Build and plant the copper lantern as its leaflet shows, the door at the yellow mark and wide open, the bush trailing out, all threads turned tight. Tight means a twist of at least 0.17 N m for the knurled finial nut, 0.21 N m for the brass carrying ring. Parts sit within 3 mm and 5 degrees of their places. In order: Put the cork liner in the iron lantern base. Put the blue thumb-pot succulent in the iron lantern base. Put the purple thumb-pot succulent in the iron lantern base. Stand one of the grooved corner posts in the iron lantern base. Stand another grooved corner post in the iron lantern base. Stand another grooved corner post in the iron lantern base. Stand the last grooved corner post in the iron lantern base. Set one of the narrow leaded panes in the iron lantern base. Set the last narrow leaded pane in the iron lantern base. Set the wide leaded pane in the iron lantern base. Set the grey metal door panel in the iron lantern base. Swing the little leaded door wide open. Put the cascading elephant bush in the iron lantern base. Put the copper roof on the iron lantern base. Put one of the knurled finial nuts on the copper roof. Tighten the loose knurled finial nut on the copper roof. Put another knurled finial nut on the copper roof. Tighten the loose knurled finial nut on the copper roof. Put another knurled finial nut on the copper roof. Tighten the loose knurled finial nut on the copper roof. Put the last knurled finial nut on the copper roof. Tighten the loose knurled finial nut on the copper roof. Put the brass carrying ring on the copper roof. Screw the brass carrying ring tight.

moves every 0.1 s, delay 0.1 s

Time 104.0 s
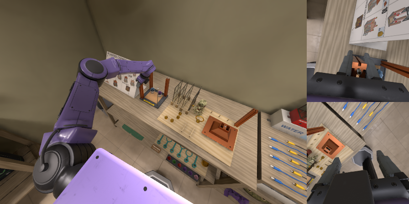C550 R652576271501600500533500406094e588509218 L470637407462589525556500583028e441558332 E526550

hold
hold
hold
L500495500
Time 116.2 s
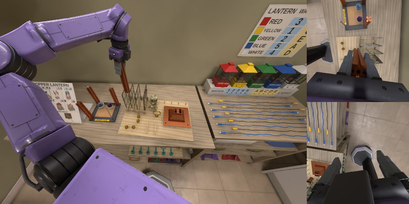C550 R652577271500600500533500406094e588509215 L456578365478597503531505595028e410533309 E526550

B500500566
B500500557
B500500547
R501500498 L502499499 B500500535
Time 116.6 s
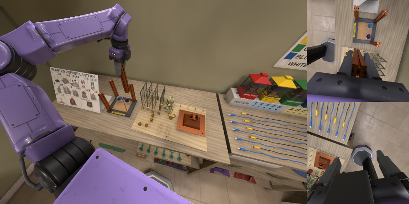C550 R652576271501600500533500406094e588509216 L456578365478597503531505595028e409533308 E526550

B500500522
R501500498 B500500509
R502501497 L503499500
hold
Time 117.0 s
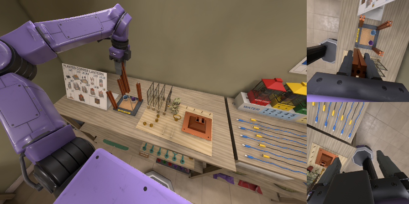C550 R652576271501600500533500406094e588509218 L456578365478597503531505595028e408533307 E526550

hold
hold
R499499501
hold
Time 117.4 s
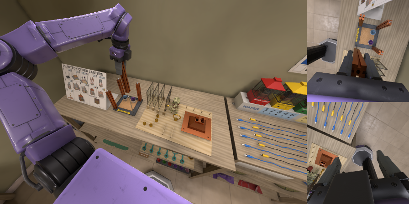C550 R652577271500600500533500406094e588509218 L456578366478597503531505595028e408532307 E526550

hold
L500500499
hold
hold
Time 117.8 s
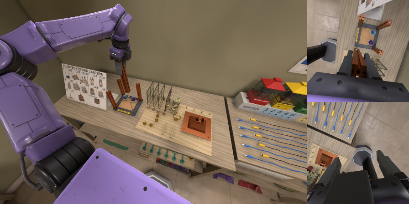C550 R652577271500600500533500406094e588509218 L456578366478597503531505595028e408533307 E526550

hold
L499507500
L499514500
L499518500
L498515501
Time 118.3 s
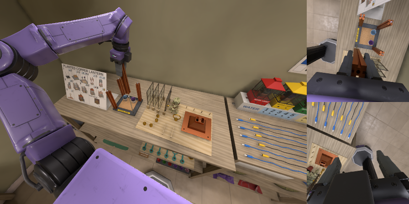C550 R652577271500600500533500406094e588509218 L456581366478597503531505595028e407534307 E526550

L499509500
L499504500
hold
hold
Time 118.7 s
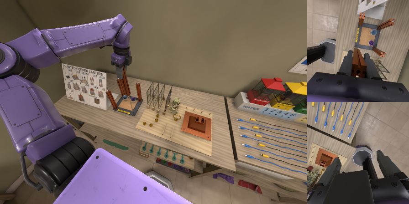C550 R652576271500600500533500406094e588509218 L456585366478597503531505595028e406536308 E526550

hold
L501501500
L501503500
L501505500
L500506500
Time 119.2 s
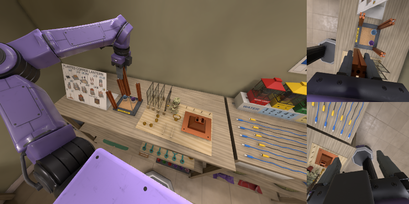C550 R652577271500600500533500406094e588509218 L456585366478597503531505595028e406536308 E526550

L499507500
L499506501
L499506502
L500505501
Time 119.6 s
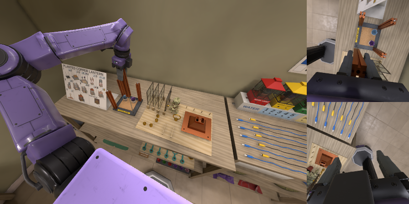C550 R652577271500600500533500406094e588509218 L456588366478597502531505595028e405537309 E526550

L500504501
L500504501
L499504501
hold
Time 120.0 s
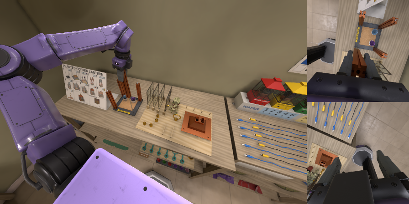C550 R652577271500600500533500406094e588509218 L456589366478597502531505595028e405538309 E526550

hold
hold
L502502497503500501500
L503506493505500502500
L504519493506500503500
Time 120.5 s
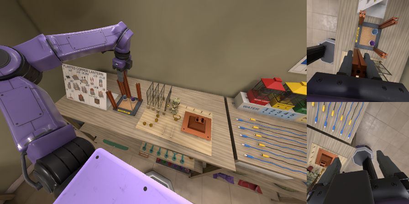C550 R652577271500600500533500406094e588509218 L456590366478597503531505595028e405538309 E526550

L502532495504500502500
L501549498
L500559500
L500565500
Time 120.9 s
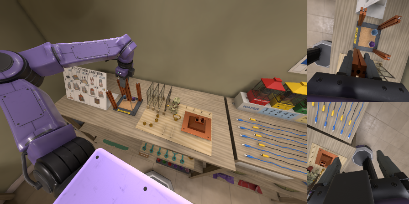C550 R652577271500600500533500406094e588509218 L457600364475596508531500595028e402542311 E526550

L500563500
L500557500
L500550500
L500541500
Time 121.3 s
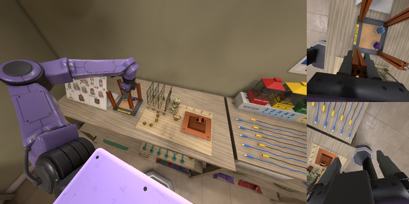C550 R652576271501600500533500406094e588509218 L457623364475596508531500595028e402550315 E526550

L500532500
L500522500
L500514500
L501507500
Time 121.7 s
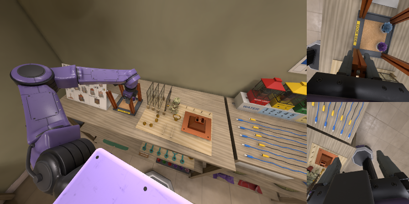C550 R652576271500600500533500406094e588509218 L457636364475596508531500595028e403555317 E526550

hold
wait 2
L500500501
hold
hold
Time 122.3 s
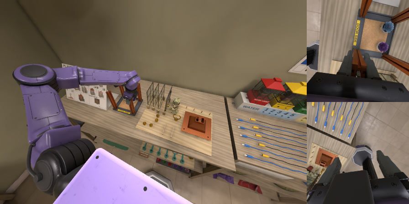C550 R652577271500600500533500406094e588509218 L457637364475597508531500595028e404555318 E526550

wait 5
L500500500500500500517
hold
L500500500
L500495500
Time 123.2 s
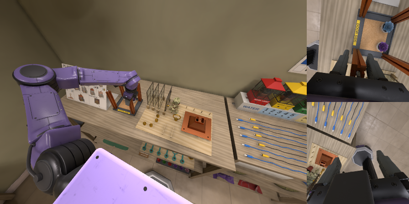C550 R652577271500600500533500406094e588509218 L457637364475597508531500595045e404555317 E526550

L500488500
L500475499
L500461499
L501455500500501500500
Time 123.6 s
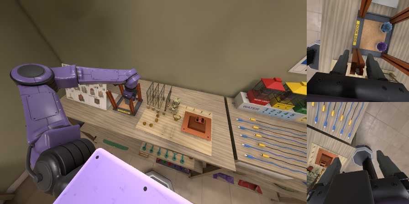C550 R652577271500600500533500406094e588509218 L457633364475597508531500595045e403554317 E526550

L502458501499503500500
L510463507497512499500
L521465515493524498500
L530469522491536497500
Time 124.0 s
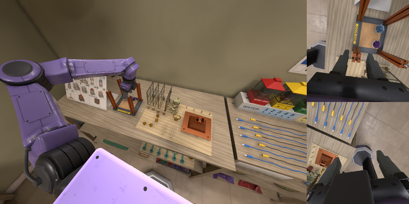C550 R652576271500600500533500406094e588509218 L458618365476597509536501593045e403549314 E526550

L535475525490543497500
L535486524491545496500
L533495522493544496500
L532505522494546495500
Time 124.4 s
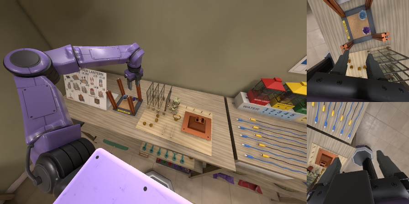C550 R652577271500600500533500406094e588509218 L469609373484598507575508565045e412543318 E526550

L534513524495551494500
L536519527495553494500
L538522528497551494500
L536521527498543495500
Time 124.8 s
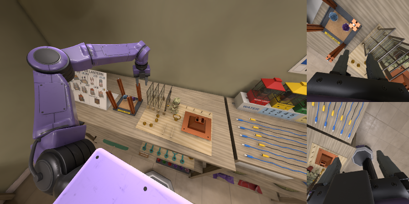C550 R652576271501600500533500406094e588509218 L481612381494600506599506510045e422545324 E526550

L531518524500532496500
L522514517500520497500
L512511510501510498500
L504508505
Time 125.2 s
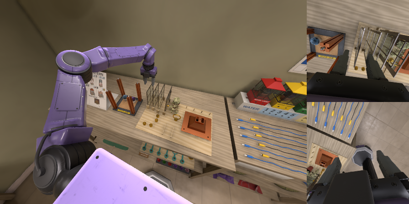C550 R652577271500600500533500406094e588509217 L493619390501600504594501467045e433550329 E526550

hold
L499501500500500500500
L500500500
hold
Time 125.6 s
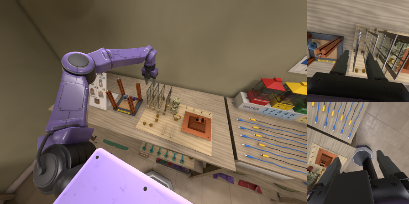C550 R652576271501600500533500406094e588509218 L494621391502600505593500464045e435551330 E526550

L500500500500500500489
L500504500
L499510500
L499521499
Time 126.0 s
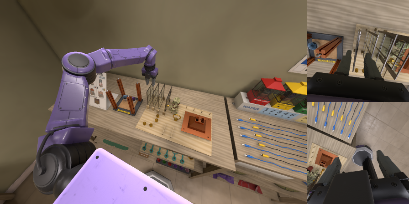C550 R652577271500600500533500406094e588509218 L494621391502600505593500464034e435551330 E526550

L499532499
L499537499
L499534500
L500526500
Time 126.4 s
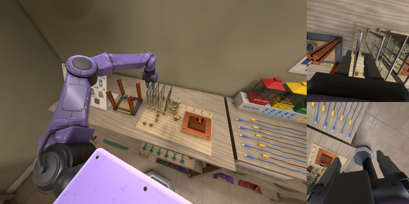C550 R652577271500600500533500406094e588509218 L494631391502600505593500464034e435555331 E526550

L500517499
L500509499
hold
hold
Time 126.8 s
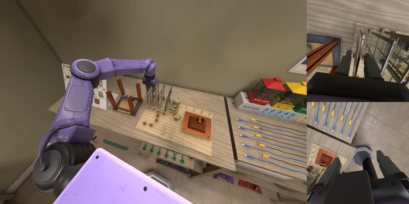C550 R652577271500600500533500406094e588509218 L494638391502600505593500464034e435559332 E526550

L500500500
hold
L500500500500500500466
hold
hold
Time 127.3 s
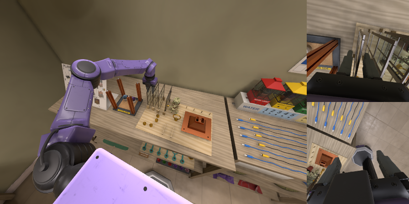C550 R652577271500600500533500406094e588509218 L494638391502600505593500464013e435559332 E526550

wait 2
L500495500
L500489500
L500477500
L500467499
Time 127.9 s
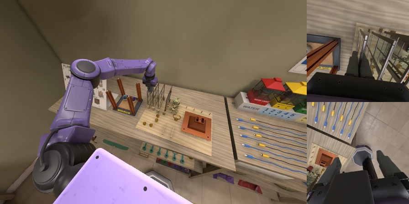C550 R652577271500600500533500406094e588509217 L494637391502600505593500464007e435558332 E526550

L499463499
L499468498
L497468497
L493463496
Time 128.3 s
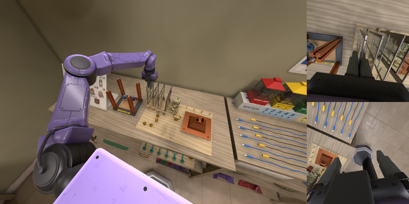C550 R652577271500600500533500406094e588509218 L493626391502600505593500464007e434553330 E526550

L487451495
L482440493
L476434493500499500500
L470432494
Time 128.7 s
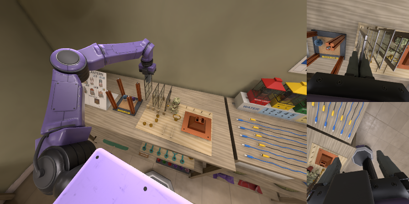C550 R652577271500600500533500406094e588509217 L490610389502600505593500464007e430546326 E526550

L462437498500498500500
L454442502
L445454505500498501500
L437466507
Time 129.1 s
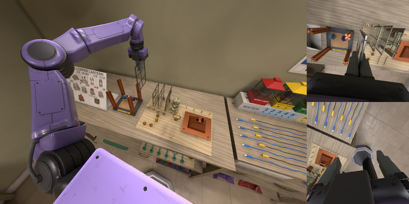C550 R652577271500600500533500406094e588509218 L477587388502600505594500466007e423538320 E526550

L430481508500498501500
L426493509
L427503508
L431510507499499500500
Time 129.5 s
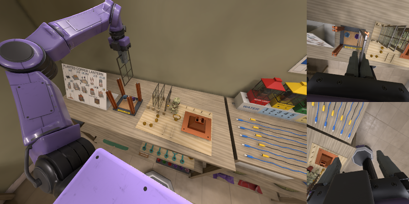C550 R652577271500600500533500406094e588509218 L454578390502600506595500467007e413537315 E526550

L441513505
L452513503500499501500
L467512501
L479511500
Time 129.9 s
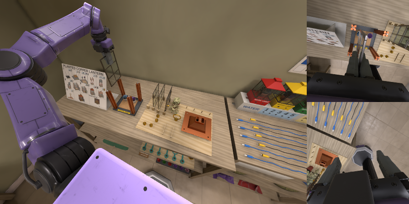C550 R652576271500600500533500406094e588509217 L432582392502600505595499468007e404542311 E526550

L490512500
L496513500500500500500
L499510500
L500505500
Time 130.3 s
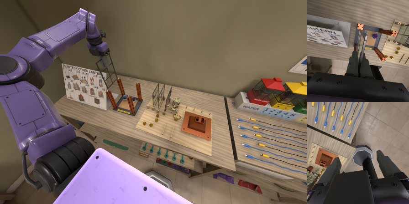C550 R652577271500600500533500406094e588509218 L427586392501600505595500468007e401544310 E526550

hold
hold
hold
L500501500
L500504500
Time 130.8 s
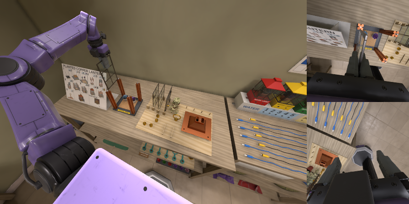C550 R652576271500600500533500406094e588509218 L427587392502600505595500469007e401545310 E526550

L500506500
L500506499
L500506499
L500506499
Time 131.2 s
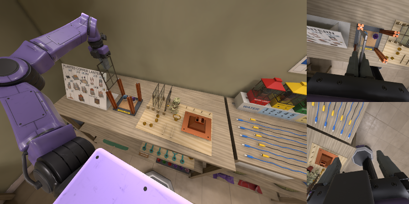C550 R652576271500600500533500406094e588509218 L427589392502600505595500468007e400546310 E526550

L501505500
hold
hold
hold
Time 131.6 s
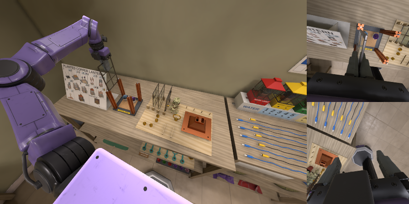C550 R652576271500600500533500406094e588509218 L427591392502600505595500469007e400547310 E526550

L500501499
L500508499
L500518500
L500537500
